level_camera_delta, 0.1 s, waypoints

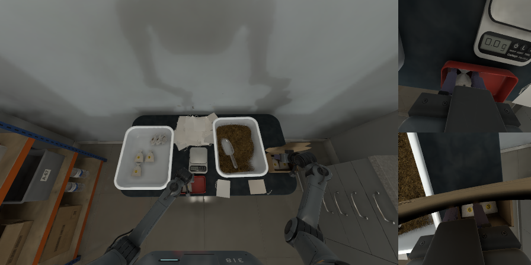R 525 852 209, 0 95 31, 100 0 1, 38. L -78 932 73, 0 100 0, 100 0 2, 36. Base. Head 0 66. Camera 962, 0 91 41, 100 0 0

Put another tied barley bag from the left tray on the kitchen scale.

R470500500500500500515 L500460500500499500500 B500500500 E501500
